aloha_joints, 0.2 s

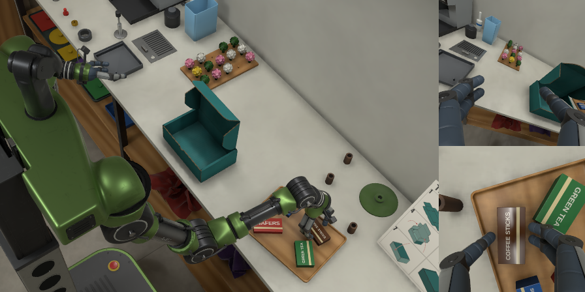R joints 12 25 78 -5 -62 166, 673 -384 32, -1 -24 -97, -100 3 0, 54, tips 0 -36 146, 12 35 147, -12 35 146. L joints 67 -6 128 93 -109 66, 408 420 226, 88 -7 -46, 11 -93 35, 92, tips 0 55 145, 12 -54 147, -12 -54 146. Torso joints 590. Base. Camera -167 -820 1679, 38 44 -81, 80 -60 5
[1.166, -0.113, 2.242, 1.629, -1.904, 1.157, 0.73, 0.000, 0.055, 0.145, 0.012, -0.054, 0.147, -0.012, -0.054, 0.146, 0.203, 0.434, 1.370, -0.081, -1.075, 2.889, 0.43, 0.000, -0.036, 0.146, 0.012, 0.035, 0.147, -0.012, 0.035, 0.146, 0.590, 0.000, 0.000, 0.000]

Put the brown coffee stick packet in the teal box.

[1.166, -0.113, 2.242, 1.629, -1.904, 1.157, 0.73, 0.000, 0.055, 0.145, 0.012, -0.054, 0.147, -0.012, -0.054, 0.146, 0.202, 0.430, 1.353, -0.083, -1.053, 2.891, 0.36, 0.000, -0.031, 0.146, 0.012, 0.030, 0.147, -0.012, 0.030, 0.146, 0.590, 0.000, 0.000, 0.000]
